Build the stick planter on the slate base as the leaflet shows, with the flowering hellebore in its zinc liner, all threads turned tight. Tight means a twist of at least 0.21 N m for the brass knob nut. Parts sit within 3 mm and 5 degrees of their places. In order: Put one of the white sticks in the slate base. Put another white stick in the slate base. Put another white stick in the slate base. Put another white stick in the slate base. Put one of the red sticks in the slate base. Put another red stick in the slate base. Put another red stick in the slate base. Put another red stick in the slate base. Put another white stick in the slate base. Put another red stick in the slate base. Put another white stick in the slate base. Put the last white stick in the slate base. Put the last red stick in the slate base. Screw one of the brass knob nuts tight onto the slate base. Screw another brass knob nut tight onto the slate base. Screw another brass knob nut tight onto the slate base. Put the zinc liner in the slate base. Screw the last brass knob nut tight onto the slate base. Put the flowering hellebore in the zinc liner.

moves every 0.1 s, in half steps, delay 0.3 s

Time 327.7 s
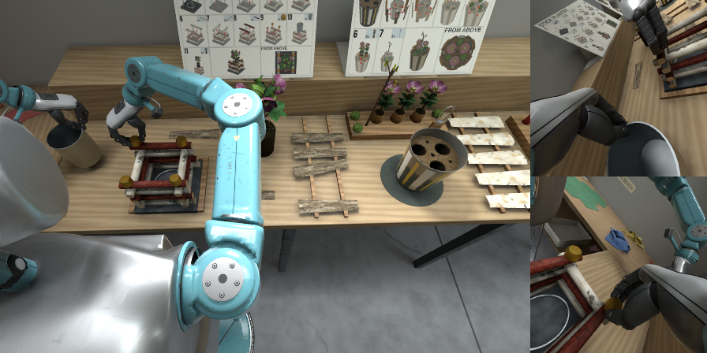C559 R406657374500600501404500471020t515529624i524564625m506565625e487605345 L358661391500600500425500433000t516460624i521450626m505449625e309594315

R496500499t499500500i500499500m500499500
R494500498t500499500i500501500m500501500
R494498500498500499500t500499500i500502500m500502500
Ri500503500m500503500
R492500497t500500499i500504500m500504500
R484500480t499494499i500509500m500509500
R474500464t499488499i500513500m500513500
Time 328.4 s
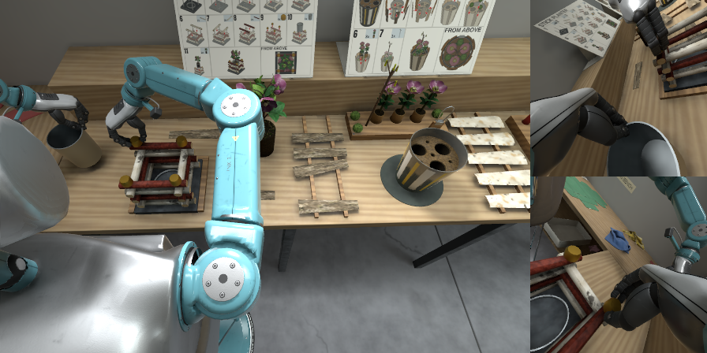C559 R405657374500600500404500471026t516524624i524565625m506566625e486605345 L358661391500600500425500433000t516460624i521450626m505449625e309594315

R464500464t500490499m500510500
R455500478
R452500498t500502500
R459500520t497504500i500501500
R479500537t493506500
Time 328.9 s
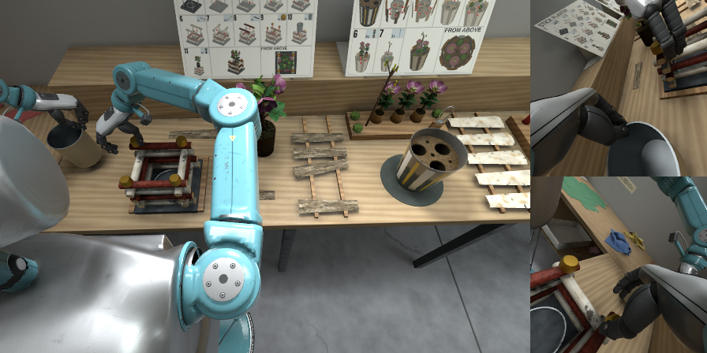C559 R398657368500600500404500471058t518506624i524579625m506580625e483605345 L358661391500600500425500433000t516460624i521450626m505449625e309594315

R502502545e472500497 L499500502
R525504538t489499500e498498499
R541504522t492495500
R543504498t496494501
R535502478t500494501
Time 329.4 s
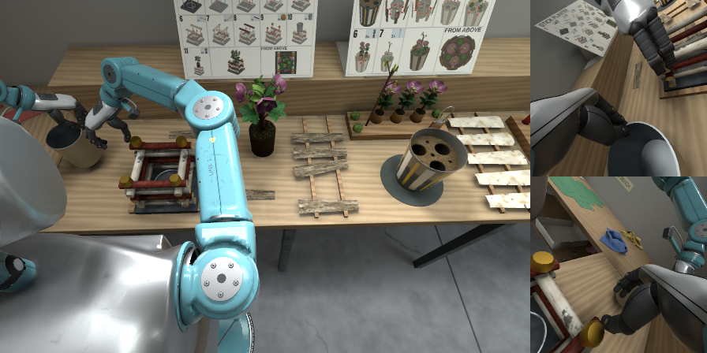C559 R394656375500600500404500471046t514518623i524580625m506580625e474605345 L358661391500600500425500433000t516460624i521450626m505449625e309593314

R516500465t503496501
R497500459t506498501
R478500465t508502501
R463500479t509508501
R456498500t506512500
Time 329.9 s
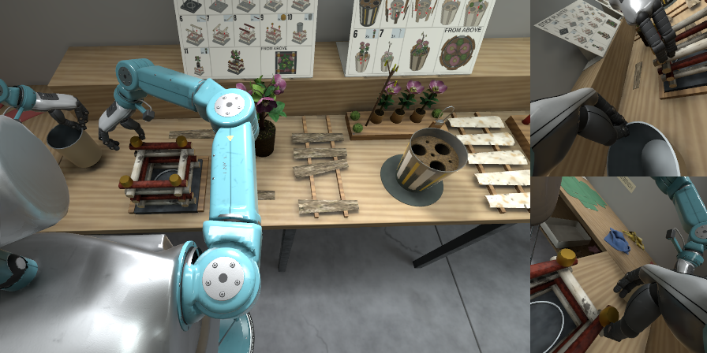C559 R401657372500600500404500471058t507507624i524580625m506580625e483605345 L358661391500600500425500434000t516460624i521450626m505449625e309594315

R461500521t501515500
R481500538t495512499
R504502544t493505500 Lt508460475i497526486
R525502532t494500500
R537502517t496497500e524494504
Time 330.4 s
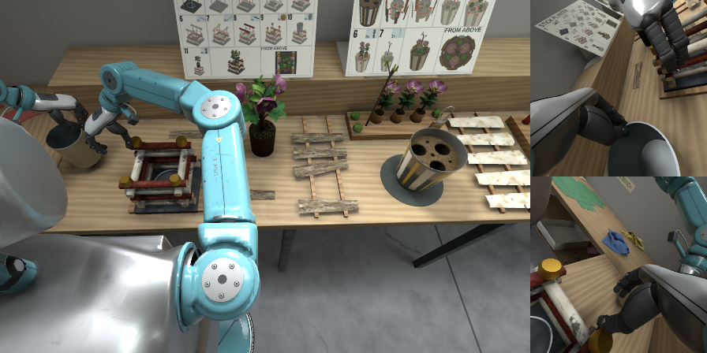C559 R392657370500600500404500471049t521516624i524580625m506580625e477605345 L358661391500600500425500433000t516460624i521449626m505449625e309594314

R539500496t499493501
R535502478t502490501
R519502462t506489501
R499500453t510493501
R475498462t511499501
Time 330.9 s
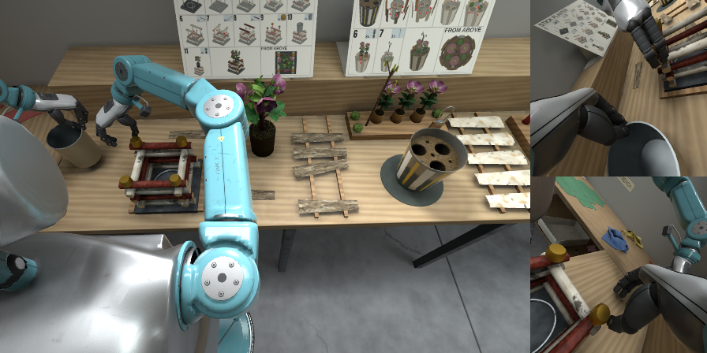C559 R400657375500600501404500471048t507517624i524580625m506580625e481605345 L358661391500600500425500433000t516460624i521449626m505449625e309594314

R461498478t508505500
R458500500t504508500
R464500519500500500500t499510500
R481500536t495509500
R502500543
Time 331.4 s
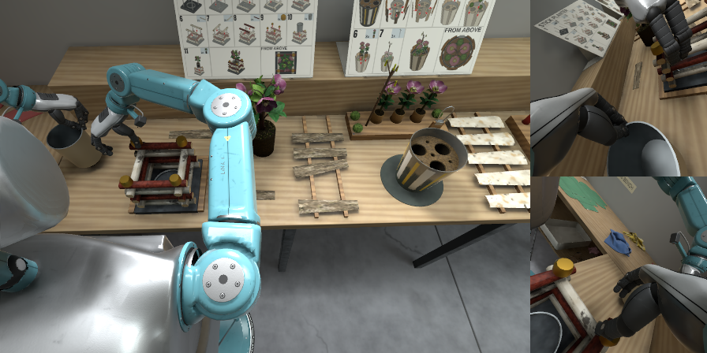C559 R395657368500600500404500471058t523507624i524580625m506580625e480605345 L358661391500600500425500433000t516460624i521449626m505449625e309594314

R524502534t491500500
R538504519t491495500e527498503
R542504500t494490501e543492504
R539504479t498486501
R519502462t503487501
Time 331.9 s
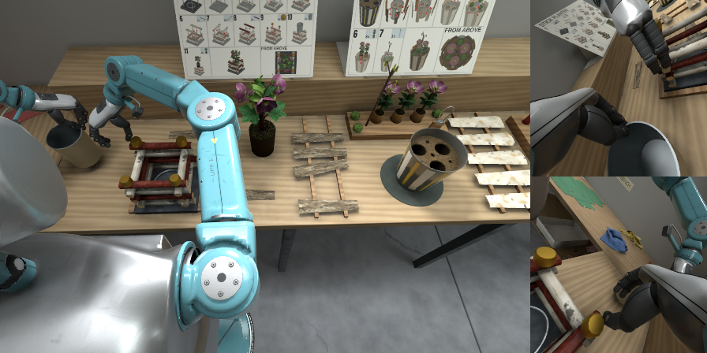C559 R395657376500600500404500471040t516525623i524580625m506580625e474607345 L358661391500600500425500433000t516460624i521449626m505449625e309594314

R498500455t507492501
R476500464t509498501
R461500478t509504501
R458500499t506509501
R463498517t501513501
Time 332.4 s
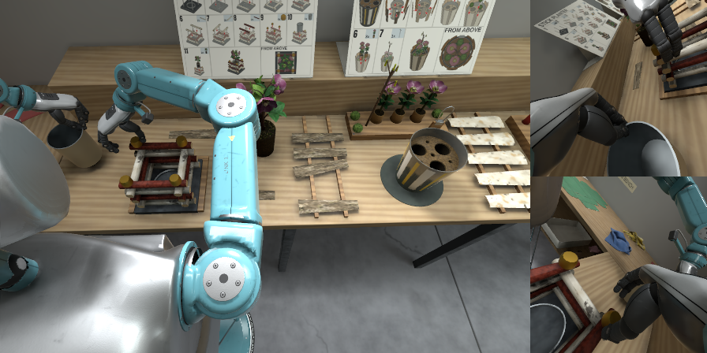C559 R400657370500600501404501471061t510504624i524580625m506580625e484605345 L358661391500600500425500434000t516460624i521449626m505449625e309594315

R475500517t495514500
R490500511t490510500
Rt491504499
hold
R500500500t497499500
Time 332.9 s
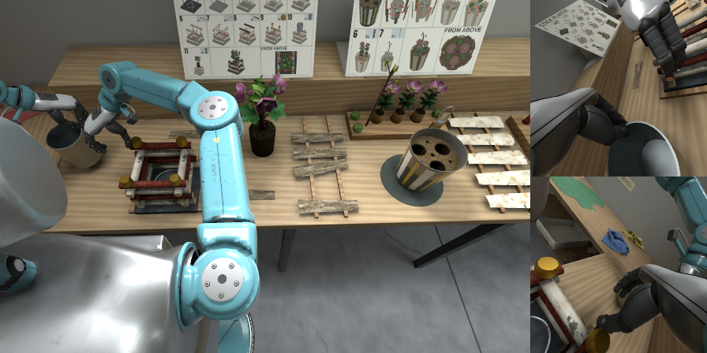C559 R392657371501600500404501471049t519516625i524580625m506580625e475606345 L358661391500600500425500433000t516460624i521449626m505449625e309594314

R503502516t500496500
R511500531
R526500530t501494500
R538502517e528498503
R543502498500500500500t502491501e545492505
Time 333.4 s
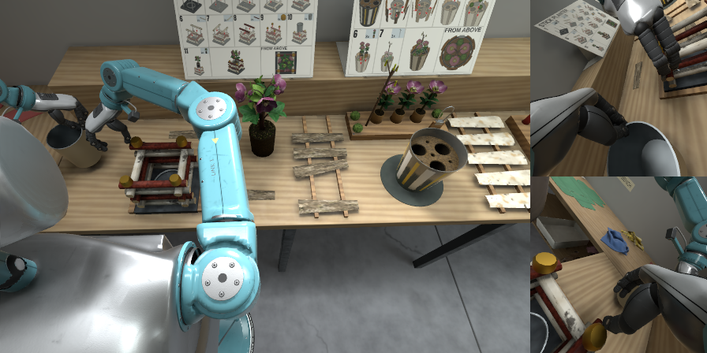C559 R393657373500600500404500471047t514518624i524580625m506580625e475606345 L358661391500600500425500433000t516460624i521449626m505449625e309594314

R537502477t504491501e554490503
R518500460t506493501e544492502
R496500456t507498500e523492499
R475498468t504501500e496494499
R463500483t502504500e473500499
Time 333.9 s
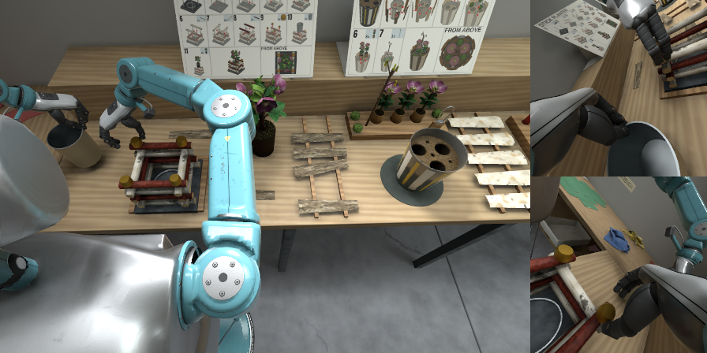C559 R401658373500600500404500471056t513509624i524580625m506580625e482606345 L358661391500600500425500434000t516460624i521449626m505449625e309594315

R463500504t500505500e461504497
R469500523t498505500e455506495
R485500537t494505500e461506495
R504502544
R525502538t491499500
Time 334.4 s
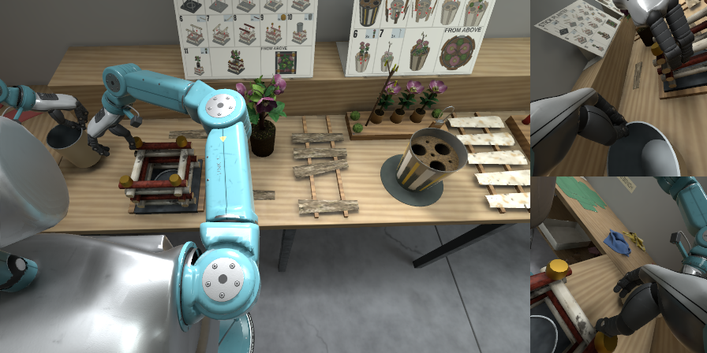C559 R393657369500600500404500471053t523512624i524580625m506580625e477605345 L358661391500600500425500433000t516460624i521449626m505449625e309594314

R541504522t492495500
R545504498t496492500 Lm500512494
R537502477t500490500
R521502463t504491501
R500500458t507496501
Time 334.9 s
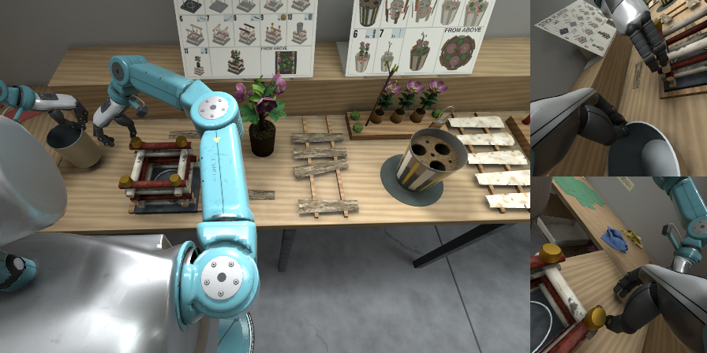C559 R397657376500600500404500471045t510520624i524580625m506580625e476606345 L358661391500600500425500433000t516460624i521449626m505449625e309593314

R476500464t509501501
R463500479t508506500e473492499
R458500500t505510500
R463500521t500512500
R483500537t495509500
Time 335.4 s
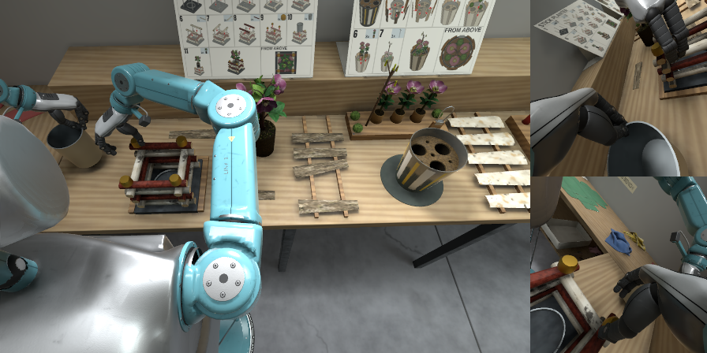C559 R398658368500600500404500471062t516503624i524580625m506580625e484605345 L359661391500600500425500433000t516460624i521449626m505449625e309593315

R506502544t493505500
R526502534t493500500
R540502518t496496500
R547502499t498493501
R546502484t502498501i500498500m500498500
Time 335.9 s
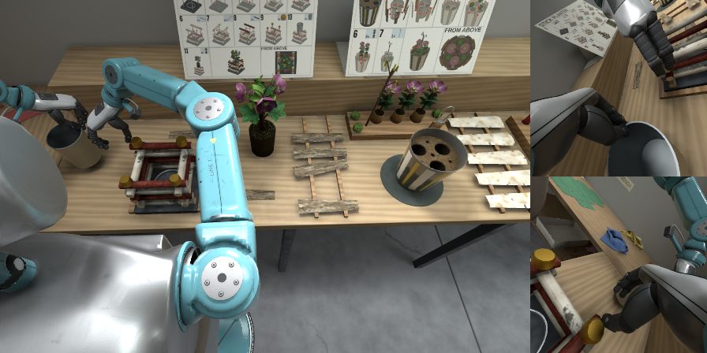C559 R394657375500600500404500471043t515521624i524580625m506580625e474607345 L358661391500600500425500433000t516460624i521449626m505449625e309594314

R537504483t506498501i500495500m500495500e546492503
R525506489t510498502
R512502496t507500500i500495500m500495500
R506500500t503499500i500496500m500495500
R508502503i500496500
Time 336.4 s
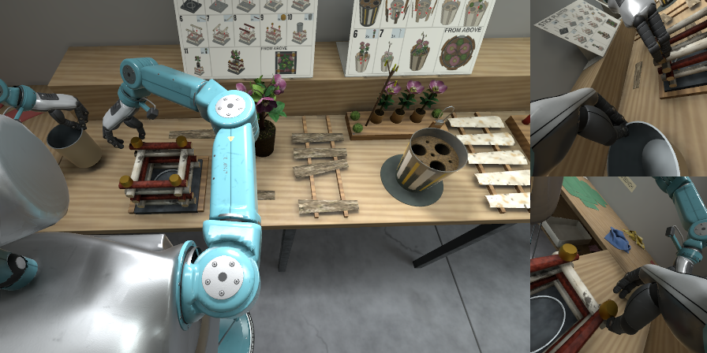C559 R403658375500600500404500471043t510519624i524577625m506577625e484606345 L358661391500600500425500434000t516460624i521449626m505449625e309594315

R510502501i500496500m500496500
Ri500496500m500496500
Ri500496500m500496500
Ri500496500m500496500
Ri500496500m500496500
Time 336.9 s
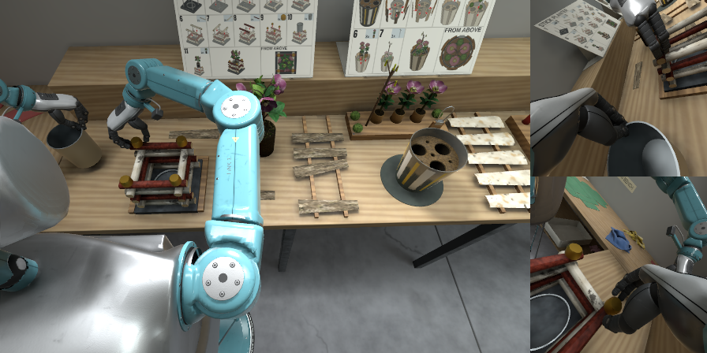C559 R405658374500600500404500471037t515519624i524570625m506571625e486606345 L358661391500600500425500433000t516460624i521449626m505449625e309594314

Ri500496500m500496500
Ri500496500m500498500
Rt500504500i499500500
Rt501517497i499494498m500493497
Rt503530491i498488495m499487494
Rt504537485i497482493m499482491
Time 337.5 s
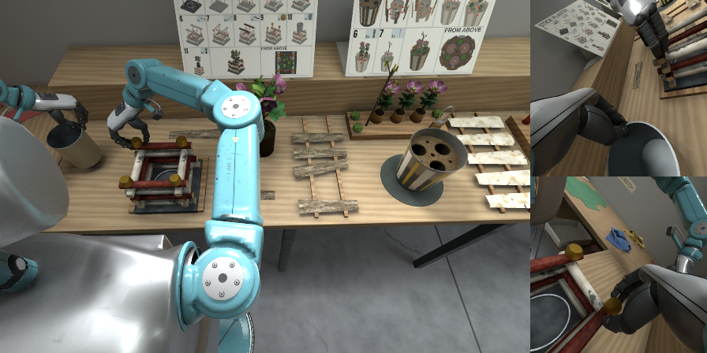C559 R405658374500600500404500471031t515519624i524564625m506565625e486606345 L358661391500600500425500433000t516460624i521449626m505449625e309594314

R502500501500504500500
R501498503500528500500t504534486i497481493m499481492
R501498503500556500500
R501500503502568501500e539446492
R501500503502570501500i496480493
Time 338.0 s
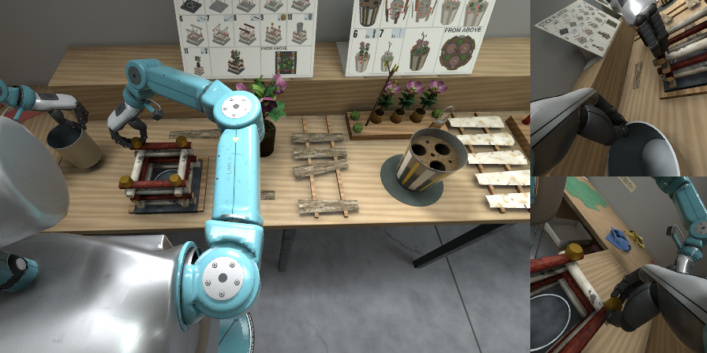C559 R405658374500600500403500474020t515528623i523563624m506564624e488605345 L358661391500600500425500433000t516460624i521449626m505449625e309594314

R501500503500570500500
R501500503499570502500e484408478
R501500503500568500500e466412476
R502500501500564500500t511534485e468446483
R503500503500552500500e481482494
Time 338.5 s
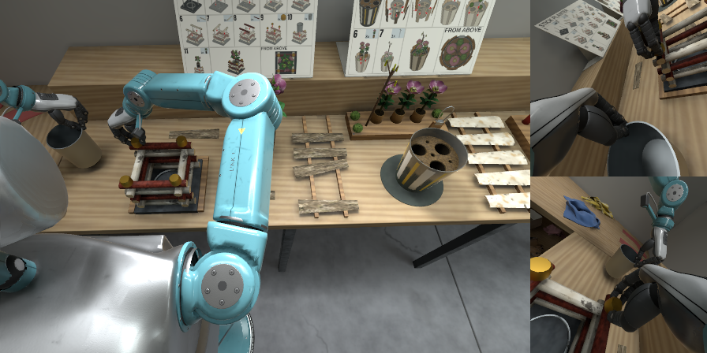C559 R405658374500600500404500528018t511529623i524562625m504562624e493592343 L358661391500600500425500433000t516460624i521449626m505449625e309594314

R503500503500538500500e494500500
R504498501500530500500t514534485m501482491e497506503
R500500500500498500500e500500500
hold
Rt515534485i497480492m502484492
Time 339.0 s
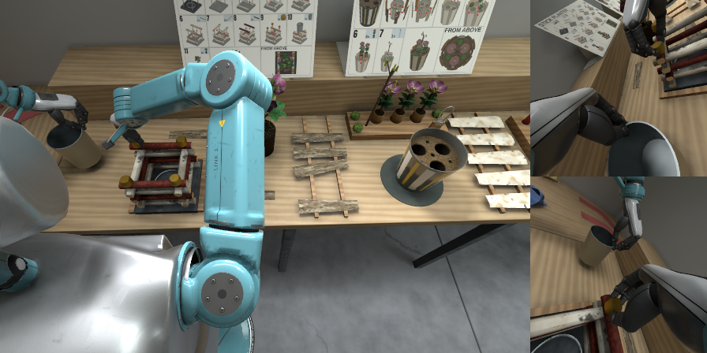C559 R405658375499600500431499572018t508529623i523562625m504562625e488581340 L358661391500600500425500433000t516460624i521449626m505449625e309593314

R499500497
hold
R497500495500502500500
R496500492498512499500e497508503
R494500492498526499500e490512505
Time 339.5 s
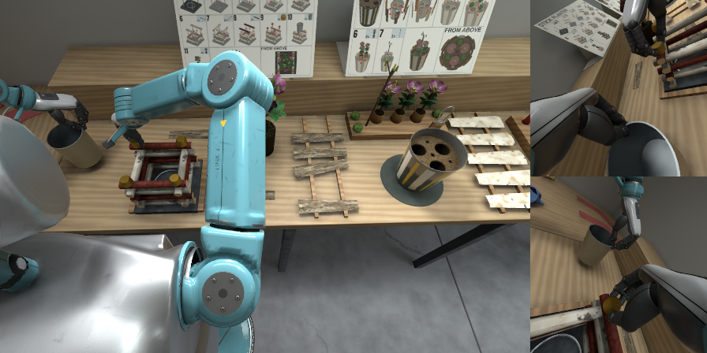C559 R406658375499600500428499570018t511529623i525562625m505561624e488581340 L358661391500600500425500433000t516460624i521449626m505449625e309594315

R494500492498536499500t514534485i495479491e480504502
R494500492498540499500
R496500492498540499500t517534485i494480491m499482491
R496500492500538500500t519534484
R494500492500532500500
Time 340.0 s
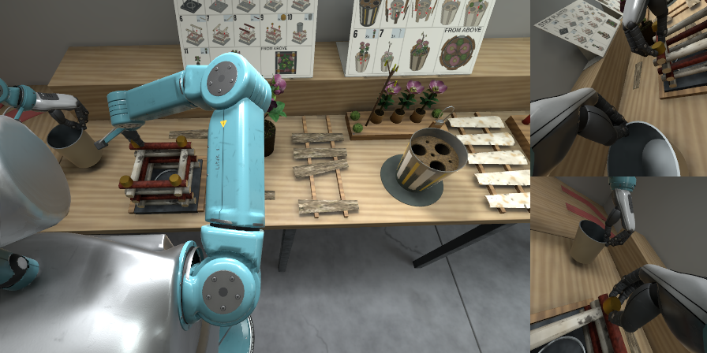C559 R406658375500600500443500582017t508529623i527561625m507562625e485582340 L358661391500600500425500433000t516460624i521449626m505449625e309594314

R494500492498522499500t521535484i494479491
R499500497500496500500
Rt522535483i494479490
R499500497
hold
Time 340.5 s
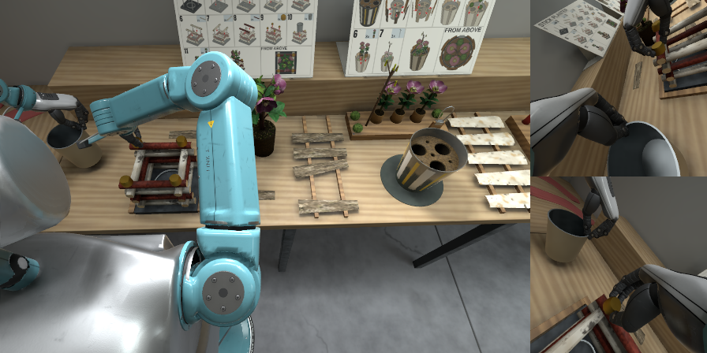C559 R406658375500600501465499594017t508529622i525561625m508562625e482581340 L358661391500600500425500433000t516460624i521449626m505449625e309594314

Rt516535483i500479491m498491495
R496500499500500500500
Rm499494497
Ri500477490m500501501
Rt512532485i500478491m500498499
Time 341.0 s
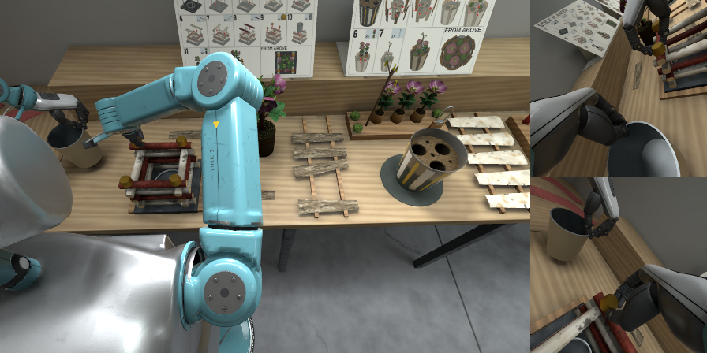C559 R407658376500600501461499592013t515529623i520563625m506552621e484581340 L359661391500600500425500433000t516460624i521449626m505449625e309594314

Rt511529488i500480492
R489498496t505514496i500491497m500498499 L505490497500502500500
R483498494t499500500i499500500m500501501 L518478491500504500500
R481498494499502502500t500499500i499501500m500503501 L534460486499506502500
Rt502499499i499502500m500504501 L549444481497510501500t507460475m500513492
R485480493t502499500i499502500m500506502 L559430476497512501500
